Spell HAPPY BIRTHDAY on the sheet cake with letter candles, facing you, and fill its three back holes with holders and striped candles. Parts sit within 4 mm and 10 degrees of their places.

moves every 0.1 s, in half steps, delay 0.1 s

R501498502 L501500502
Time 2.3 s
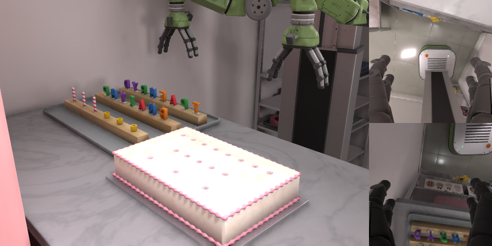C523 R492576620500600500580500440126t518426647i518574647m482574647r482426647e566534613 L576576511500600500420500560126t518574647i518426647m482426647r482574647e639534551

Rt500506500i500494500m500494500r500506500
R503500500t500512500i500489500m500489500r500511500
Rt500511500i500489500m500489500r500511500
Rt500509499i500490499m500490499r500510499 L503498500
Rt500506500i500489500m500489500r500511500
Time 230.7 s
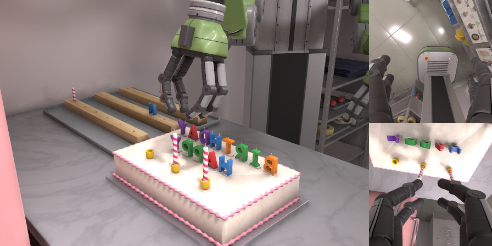C523 R496561411482597482581505442024t518480647i518520646m482520647r482480647e527538487 L626598489500600500400500492126t518574647i518426647m482426647r482574647e646557560

R441520595503474497500
R443520594504472499500
R444520595506472498500
R442520597505472496500
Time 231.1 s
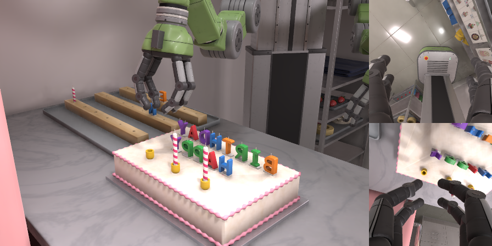C523 R483566431487597480591504459024t518480647i518520646m482520647r482480647e520547501 L626598488500600500400500492126t518574647i518426647m482426647r482574647e645557560

R441520598505472496500
R441518598504472499500
R442518597504472499500
R444520595506472498500
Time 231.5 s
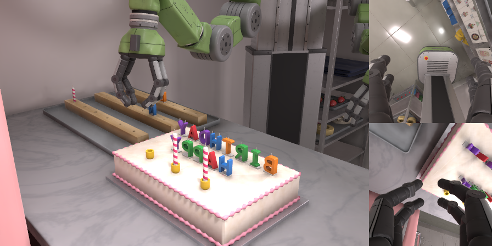C523 R470570451492598480598503479024t518480647i518520646m482520647r482480647e515550514 L626598489500600500400500492126t518574647i518426647m482426647r482574647e645557560

R444520595506472498500
R443518594504474499500
R443516594504474499500
R442514597504474499500
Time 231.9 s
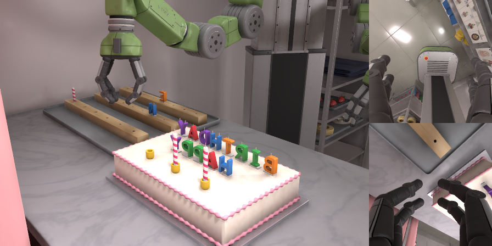C523 R457575470498598482600502499024t518480647i518520646m482520647r482480647e511550525 L626598489500600500400500492126t518574647i518426647m482426647r482574647e645557560

R444512595504472499500
R445512597506472501500
R444508595504474502500
R444506595504474502500
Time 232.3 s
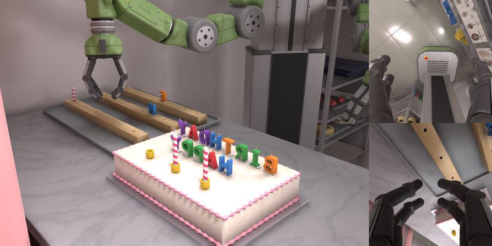C523 R445577491501599485598502519024t518480647i518520646m482520647r482480647e506547534 L626598489500600500400500492126t518574647i518426647m482426647r482574647e645557560

R444504595503474500500
R444504598504474502500
R445506597504472502500
R445506597504472502500
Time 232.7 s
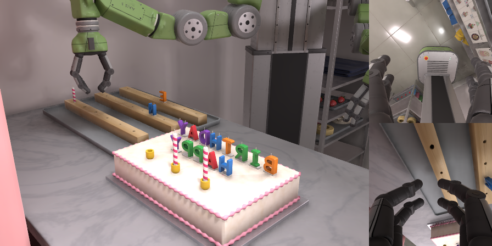C523 R432579511504599487592501539024t518480647i518520646m482520647r482480647e499542541 L626598489500600500400500492126t518574647i518426647m482426647r482574647e645557560

R444504595504474502500
R444504595504474502500
R447504596505474503500
R447506593505476503500
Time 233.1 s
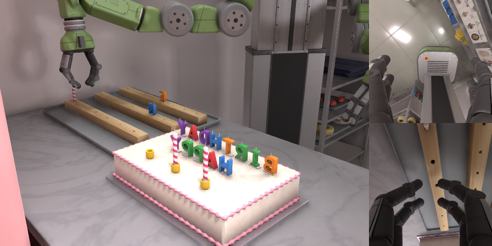C523 R420581531506599491583500556024t518480647i518520646m482520647r482480647e490536548 L626598489500600500400500492126t518574647i518426647m482426647r482574647e645557560

R457510577503480503500
R469514554503486503500
R484510528503492503500
hold
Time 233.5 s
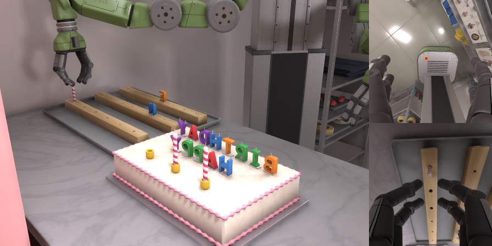C523 R412583543506600493576500565024t518480647i518520646m482520647r482480647e484534552 L626598489500600500400500492126t518574647i518426647m482426647r482574647e645557560

hold
R503498500
R501502502
R501516502
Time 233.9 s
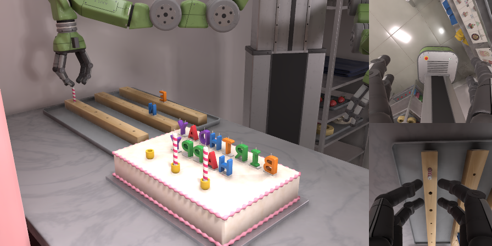C523 R412584543506600494576500565024t518480647i518520646m482520647r482480647e484534552 L626598489500600500400500492126t518574647i518426647m482426647r482574647e645557560

R501532502
R501540502
R501538502
R503536500
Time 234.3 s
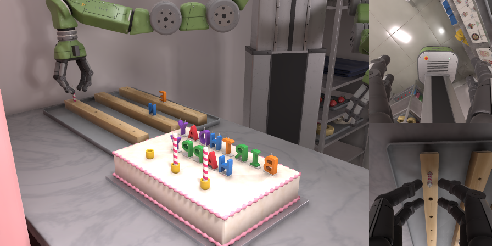C523 R412591543506600494576500565024t518480647i518520646m482520647r482480647e485538552 L626598489500600500400500492126t518574647i518426647m482426647r482574647e645557560

R503532500
R501518502
R501504502
hold
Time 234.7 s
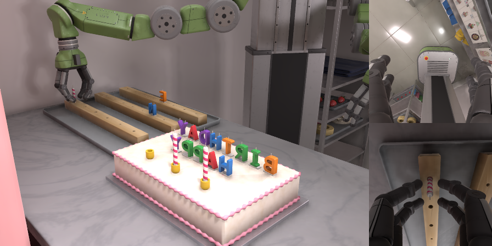C523 R412596543506600494576500565024t518480647i518520646m482520647r482480647e485541552 L626598489500600500400500492126t518574647i518426647m482426647r482574647e645557560

hold
Rt500510500i500493501
hold
Ri500492500
Ri500494499
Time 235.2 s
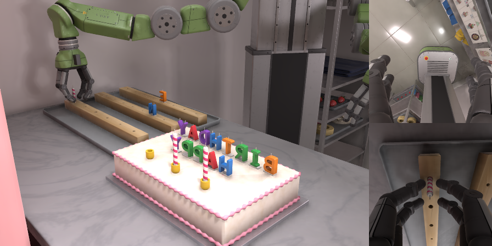C523 R412596543506600494576500565010t518489647i518514648m482520647r482480647e485541552 L626598489500600500400500492126t518574647i518426647m482426647r482574647e645557560

hold
Rt500501500i500496499
Rt500502499i500495499
Rt500503499i500494499
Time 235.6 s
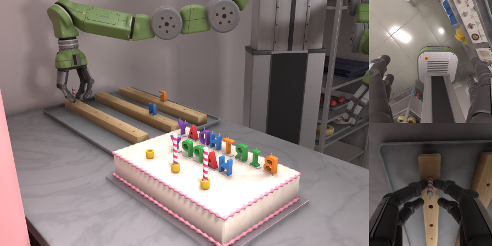C523 R412596543506600494576500565006t518489647i518511647m482520647r482480647e485541552 L626598489500600500400500492126t518574647i518426647m482426647r482574647e645557560

Rt500504498i500493498
Rt500505498i500493497
Rt500506497
hold
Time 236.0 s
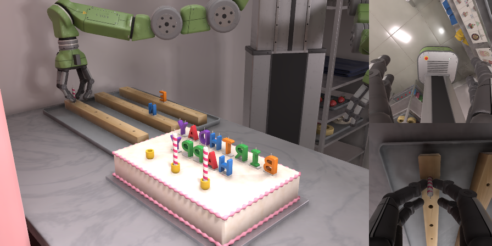C523 R412596543506600494576500565004t518490647i518510647m482520647r482480647e485541552 L626598489500600500400500492126t518574647i518426647m482426647r482574647e645557560

hold
R501490502
R501484502
R501476502
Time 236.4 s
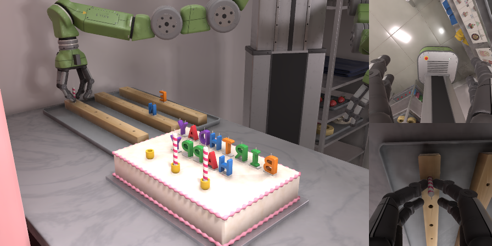C523 R412595543506600494576500565004t518490646i518510647m482520647r482480647e485540552 L626598489500600500400500492126t518574647i518426647m482426647r482574647e645557560

R504472502
R504466502
R503456500500502500500
R503434497500512500500
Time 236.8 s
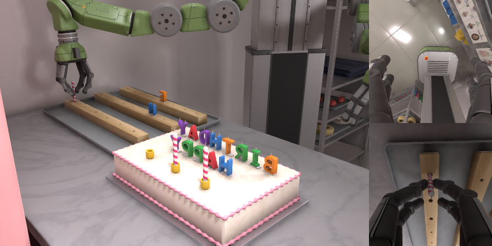C523 R412589543505600494576500565004t518490646i518510647m482520647r482480647e485537552 L626598489500600500400500492126t518574647i518426647m482426647r482574647e645557560

R507416486499522498500
R521428457499528498500
R539452424500532500500e527482467 Le500502500
R552472406502534499500
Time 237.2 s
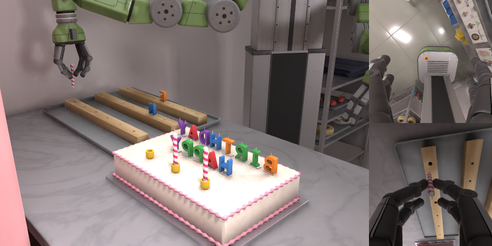C523 R415574537504600492586501552004t518490646i518510647m482520647r482480647e488531549 L626598489500600500400500492126t518574647i518426647m482426647r482574647e645557560

R555480400499534498500
R554486399499534498500
R552486400499534498500
R554488402499532498500
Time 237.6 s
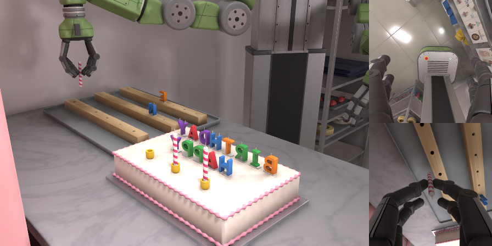C523 R426570516501600492596501529004t518490646i518510647m482520647r482480647e496534540 L626598488500600500400500492126t518574647i518426647m482426647r482574647e645557560

R555490400499534498500
R555490400499534498500
R554492402499534498500
R554494402499534498500
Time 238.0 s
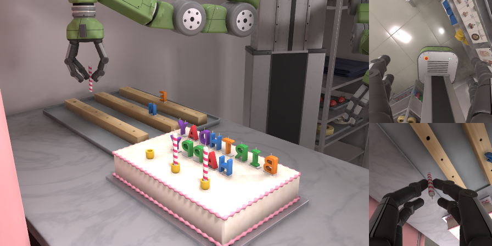C523 R437568494500600491600501504004t518490646i518510647m482520647r482480647e501536531 L626598489500600500400500492126t518574647i518426647m482426647r482574647e645557560

R554496402499534498500
R555496403499534498500
R555498403500534500500
R555498403498534501500
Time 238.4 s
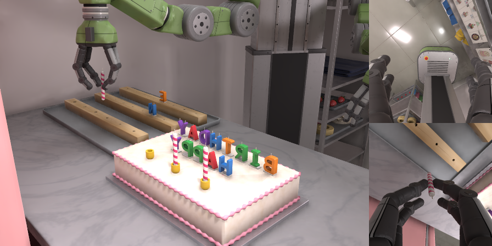C523 R449568473498600492598500478004t518490646i518510647m482520647r482480647e505538520 L626598488500600500400500492126t518574647i518426647m482426647r482574647e645557560

R555498403497534500500
R555496403497534500500
R555496403499534498500
R556498402498536501500
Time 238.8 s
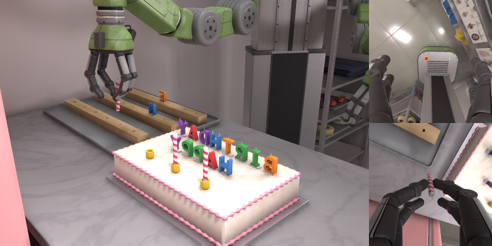C523 R460568451496600493589500454004t518490646i518510647m482520647r482480647e508539507 L626598488500600500400500492126t518574647i518426647m482426647r482574647e645557560

R555498403498536501500
R556498405497534500500
R553502410497532500500
R541518433498526501500
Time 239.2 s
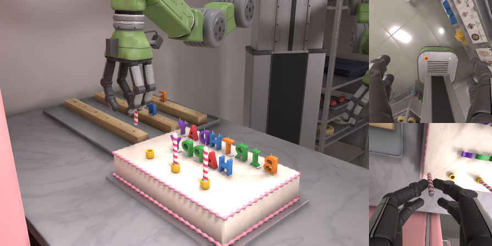C523 R472568430494600494574500433004t518490646i518510647m482520647r482480647e512537493 L626598488500600500400500492126t518574647i518426647m482426647r482574647e645557560

R525532461498520501500
R511526485
hold
R501498504497500500500
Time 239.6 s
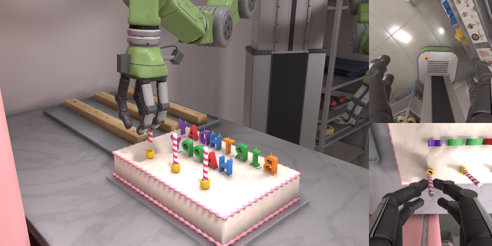C523 R477574422493600495566501425004t518490646i518510647m482520647r482480647e514537490 L626598488500600500400500492126t518574647i518426647m482426647r482574647e645557560

hold
R503498503497500500500
R500502503495500497500
R495506504491500495500
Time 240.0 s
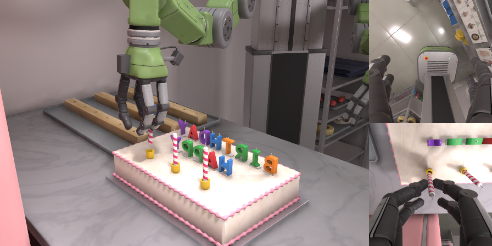C523 R477574422494600493566499424004t518490646i518510647m482520647r482480647e514538491 L626598489500600500400500492126t518574647i518426647m482426647r482574647e645557560

R497508505493500495500
R501508504
R503510503
R501510502
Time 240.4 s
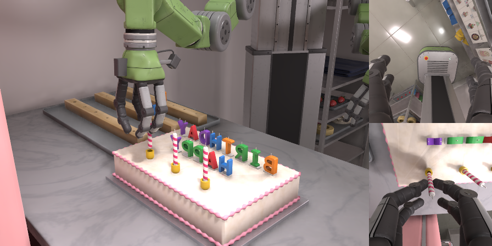C523 R476576422497599490565494425004t518490646i518510647m482520647r482480647e513540493 L626598489500600500400500492126t518574647i518426647m482426647r482574647e645557560

R501510502
R501508504
R503510503
R503508503
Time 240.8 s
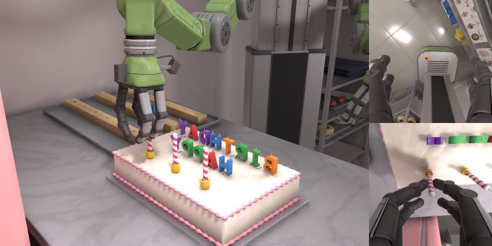C523 R476579422497599490565495425004t518490646i518510647m482520647r482480647e513541493 L626598488500600500400500492126t518574647i518426647m482426647r482574647e645557560

R503506503
hold
hold
hold
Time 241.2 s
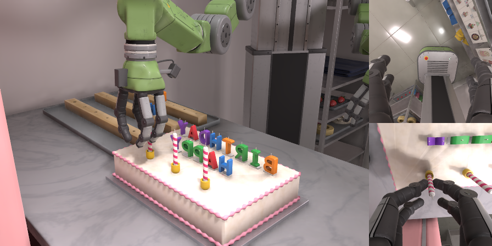C523 R476580422497599490565495425004t518490646i518510647m482520647r482480647e513541493 L626598488500600500400500492126t518574647i518426647m482426647r482574647e645557560

hold
Rt500498500i500501499
Rt500496501i500502499
Rt500496501i500503499
hold
Rt500501500i500500501
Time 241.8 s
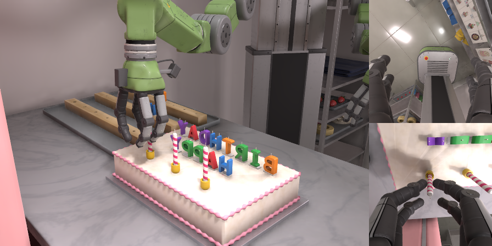C523 R476580422497599490565495425010t518487647i518512646m482520647r482480647e513541493 L626598488500600500400500492126t518574647i518426647m482426647r482574647e645557560

hold
hold
Rt500501500i500499500
hold
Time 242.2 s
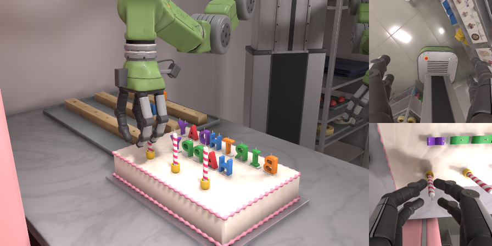C523 R476580422497599490565495425008t518488647i518512647m482520647r482480647e513541493 L626598488500600500400500492126t518574647i518426647m482426647r482574647e645557560

hold
R503466503t500492500i500508500
R503434503498500501500t500486500i500513500m500506500r500494500
R511410507497500505500t500483500i500518500m500511500r500489500
